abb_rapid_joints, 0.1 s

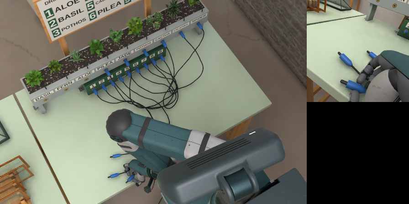R joints -40 86 128 -78 37, 292 234 -4, -6 42 -91, 98 18 2, 9, tips 18 30 106, 18 63 108, 6 43 74. Torso joints 781. Base. Camera -135 363 1684, 36 -20 -91, -50 -87 -1
MoveAbsJ [-39.5,85.7,127.7,-78.0,37.2], vmax, fine, tool0;
g_MoveTo 8.6;
Set_thumb [18.2,29.7,106.0];
Set_index [18.1,63.4,107.7];
Set_middle [6.1,43.3,74.0];
Set_torso [781.4];
Set_base [0.0,0.0,0.0];

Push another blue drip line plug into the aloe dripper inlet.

MoveAbsJ [-39.5,86.0,127.3,-78.0,37.2], vmax, fine, tool0;
g_MoveTo 4.5;
Set_thumb [17.2,31.8,106.0];
Set_index [18.1,58.3,107.7];
Set_middle [6.6,43.4,74.5];
Set_base [0.2,0.0,0.0];
